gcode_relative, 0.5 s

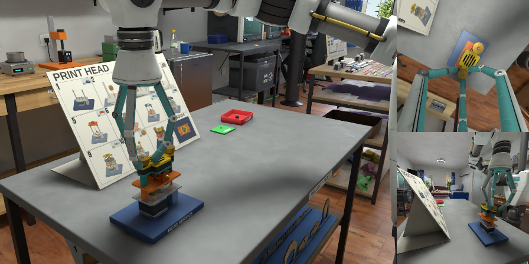R 440 268 143, 0 0 -100, -99 -10 0, 31, tips 0 -22 199, 19 11 199, -19 11 199. Base. Camera -46 624 415, 65 -68 -34, -72 -69 0

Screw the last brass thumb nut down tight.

G91 G1 X0.1 Y-0.5 Z-0.4 A0.1 B0.2 C63.5 S30.8
M100 (thumb) 0.0 -1.0 0.0
